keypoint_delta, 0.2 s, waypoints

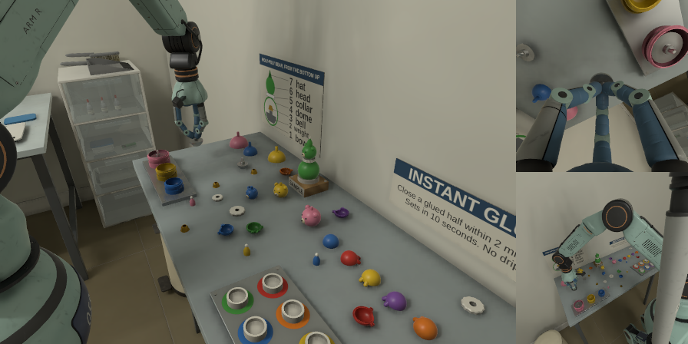R -191 352 897, 0 100 0, -79 0 62, 1, tips 0 -9 146, 7 4 146, -7 5 146. Base. Camera 1239, -2 47 88, 100 4 0

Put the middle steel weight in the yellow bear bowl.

R472498455497500500504500495t500509495i489493493m511493493
